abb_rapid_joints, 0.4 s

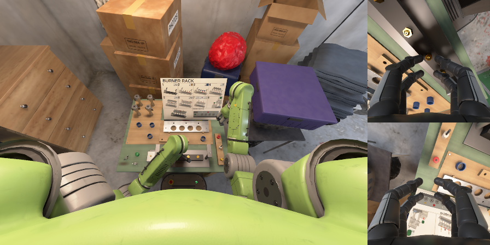R joints 7 -21 67 68 118 150 0, 455 -247 154, 0 0 -100, -35 94 0, 22, tips 19 -19 146, 18 19 147, -18 19 147, -18 -19 146. L joints -44 -20 9 121 118 143 127, 273 46 59, 7 8 -99, -78 63 0, 21, tips 18 19 146, 18 -19 146, -18 -18 146, -18 18 146. Torso joints 787. Base. Head 0 62. Camera 96 -1 809, 47 0 -88, 0 -100 0
T_ROB_R: MoveAbsJ [7.5,-21.4,66.9,67.9,118.2,150.0,0.5], vmax, fine, tool0;
T_ROB_R: g_MoveTo 21.6;
T_ROB_R: Set_thumb [18.7,-18.8,146.2];
T_ROB_R: Set_index [18.4,18.8,146.7];
T_ROB_R: Set_middle [-18.4,19.3,146.7];
T_ROB_R: Set_ring [-18.4,-19.2,146.3];
T_ROB_L: MoveAbsJ [-44.3,-20.2,9.1,121.3,117.5,142.9,126.8], vmax, fine, tool0;
T_ROB_L: g_MoveTo 21.5;
T_ROB_L: Set_thumb [18.1,18.8,146.4];
T_ROB_L: Set_index [18.4,-18.7,146.4];
T_ROB_L: Set_middle [-18.4,-17.6,146.1];
T_ROB_L: Set_ring [-18.4,18.2,146.1];
Set_torso [786.9];
Set_base [0.0,0.0,0.0];
Set_head [-0.1,62.0];

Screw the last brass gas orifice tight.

T_ROB_R: g_MoveTo 21.8;
T_ROB_R: Set_thumb [18.7,-18.0,145.9];
T_ROB_R: Set_index [18.4,19.1,146.8];
T_ROB_R: Set_middle [-18.4,19.8,146.4];
T_ROB_R: Set_ring [-18.4,-19.1,146.3];
T_ROB_L: MoveAbsJ [-44.3,-19.3,7.9,120.8,117.4,143.2,135.1], vmax, fine, tool0;
T_ROB_L: g_MoveTo 21.8;
T_ROB_L: Set_index [18.4,-18.8,146.3];
T_ROB_L: Set_middle [-18.4,-17.9,146.2];
T_ROB_L: Set_ring [-18.4,18.3,146.0];
Set_base [0.0,-0.1,0.0];
